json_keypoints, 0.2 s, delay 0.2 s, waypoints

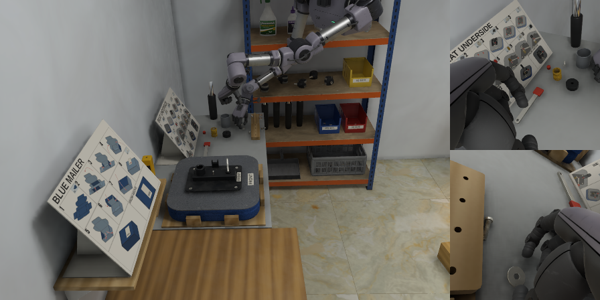R 426 -292 10, 0 1 -100, 86 51 0, 20, tips 16 22 108, 23 71 110, 5 43 74, -11 40 66, -27 37 60. L 627 22 339, -32 -5 -95, -44 89 10, 20, tips 16 -22 108, 23 -71 110, 5 -43 74, -11 -40 66, -27 -38 60. Base. Camera 1381 1563 1143, -35 -78 -52, -89 45 -7
{"right": {"points": [425.6, -292.6, 129.7, 408.6, -302.0, 9.6, 442.8, -281.6, 9.7], "thumb": [15.5, 22.2, 108.1], "index": [23.0, 70.6, 109.6], "middle": [5.0, 43.5, 74.1], "ring": [-11.3, 40.1, 66.2], "little": [-27.0, 37.5, 59.8]}, "left": {"points": [665.3, 28.3, 452.9, 617.9, 40.0, 341.5, 635.3, 4.6, 337.5], "thumb": [15.6, -22.3, 108.3], "index": [23.0, -70.5, 109.8], "middle": [5.0, -43.3, 74.3], "ring": [-11.3, -39.9, 66.4], "little": [-27.0, -37.7, 59.8]}, "base": [0.0, 0.0, 0.000]}

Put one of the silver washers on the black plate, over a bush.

{"right": {"points": [426.0, -291.3, 117.6, 408.5, -301.8, -2.3, 442.9, -281.7, -2.5], "thumb": [15.5, 22.3, 108.1], "index": [23.1, 69.4, 109.5], "middle": [5.0, 43.2, 74.2], "ring": [-11.3, 40.2, 65.3], "little": [-27.0, 37.5, 59.9]}, "left": {"points": [664.6, 29.3, 453.1, 617.2, 39.9, 341.7, 634.4, 5.3, 337.9], "thumb": [15.7, -22.4, 108.3], "index": [23.1, -69.8, 109.3], "middle": [5.0, -43.2, 74.6], "ring": [-11.2, -39.8, 65.8], "little": [-26.8, -37.1, 60.1]}, "base": [0.3, 0.3, 0.000]}
